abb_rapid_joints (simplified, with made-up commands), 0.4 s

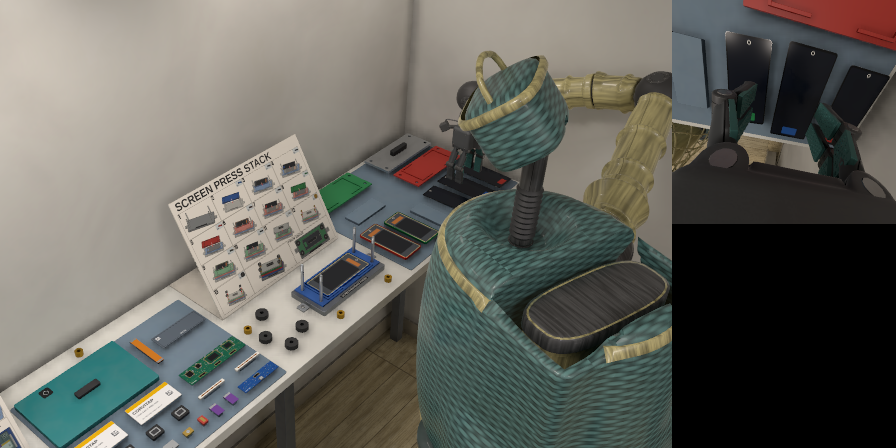R joints 119 62 48 98 102 73 15, 730 -477 75, -1 0 -100, 25 -97 -1, 76. Torso joints 643. Base. Camera -717 855 1306, 68 -43 -59, -52 -85 1
MoveAbsJ [119.1,62.4,47.5,98.3,101.6,73.0,14.6], v10, fine, tool0;
g_MoveTo 75.8;
Set_torso [642.7];
Set_base [0.0,0.0,0.0];

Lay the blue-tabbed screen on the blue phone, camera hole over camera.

MoveAbsJ [116.7,62.6,46.7,95.9,100.5,70.6,8.7], v150, fine, tool0;
